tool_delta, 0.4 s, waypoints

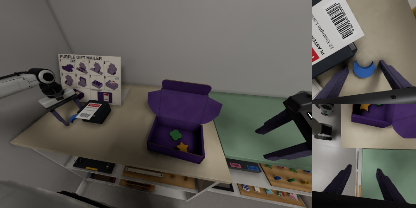R 345 309 160, 5 98 17, 26 -17 95, 70. L -464 457 392, 0 100 0, -51 0 -86, 90. Base. Head 15 42. Camera 1331, 0 67 74, 100 0 0

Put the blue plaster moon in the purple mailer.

R500500500 L500500500500500500492 B500500500 E500500
